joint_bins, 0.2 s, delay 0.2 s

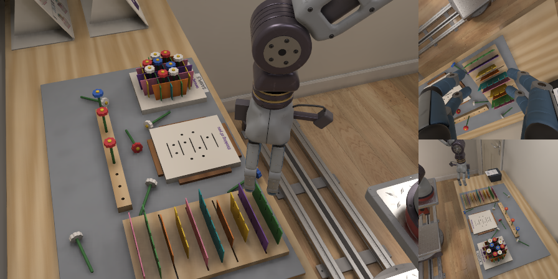R joints 20 3 130 0 48 -81, 611 -124 215, -1 0 -100, 48 87 0, 74, tips 18 -48 147, 18 41 147, -18 41 147, -18 -41 147. Torso joints 438. Base. Camera 862 333 777, -23 -68 -70, -95 32 0

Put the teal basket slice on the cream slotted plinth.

128 137 124 128 123 156 91 128 132 128 128 122 128 128 122 128 128 134 128 128 128 128 128
